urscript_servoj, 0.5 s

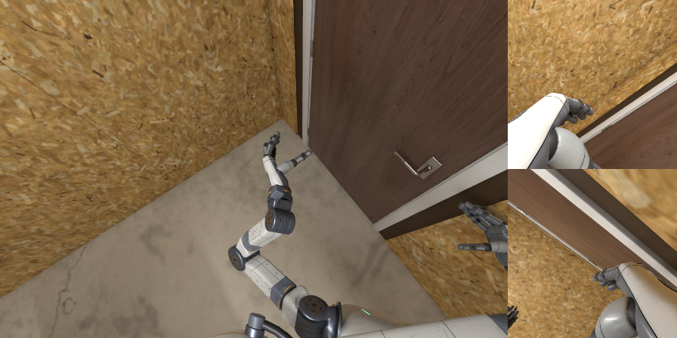R joints -2 28 35 130 100 -66 54, 377 -180 1215, 12 99 3, 99 -12 0, 96, tips 15 -12 123, 21 106 124, 4 106 125, -13 107 122, -28 104 102. L joints 42 57 5 129 36 -86 122, 485 309 1345, 89 -43 -14, -42 -90 8, 92, tips 15 6 125, 21 -101 126, 4 -102 125, -12 -102 122, -28 -102 104. Torso joints 647. Camera 170 227 2007, 32 24 -92, 23 -96 -17
servoj([-0.0412, 0.4803, 0.6125, 2.2612, 1.7394, -1.1510, 0.9480]) # right
rq_move(0) # right
set_thumb([0.015, -0.012, 0.123]) # right
set_index([0.021, 0.106, 0.124]) # right
set_middle([0.004, 0.106, 0.125]) # right
set_ring([-0.013, 0.107, 0.122]) # right
set_little([-0.028, 0.104, 0.102]) # right
servoj([0.7257, 1.0005, 0.0905, 2.2590, 0.6279, -1.5034, 2.1371]) # left
rq_move(10) # left
set_thumb([0.015, 0.006, 0.125]) # left
set_index([0.021, -0.101, 0.126]) # left
set_middle([0.004, -0.102, 0.125]) # left
set_ring([-0.012, -0.102, 0.122]) # left
set_little([-0.028, -0.102, 0.104]) # left
set_torso([0.647])

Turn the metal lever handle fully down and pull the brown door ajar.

servoj([-0.2126, 0.5045, 0.9760, 2.2066, 2.1499, -1.5012, 0.8242]) # right
servoj([0.8574, 0.9043, -0.2913, 2.1358, 0.5038, -1.3839, 1.8925]) # left
rq_move(40) # left
set_thumb([0.015, 0.002, 0.125]) # left
set_index([0.021, -0.095, 0.126]) # left
set_middle([0.004, -0.094, 0.125]) # left
set_ring([-0.012, -0.093, 0.122]) # left
set_little([-0.028, -0.095, 0.107]) # left
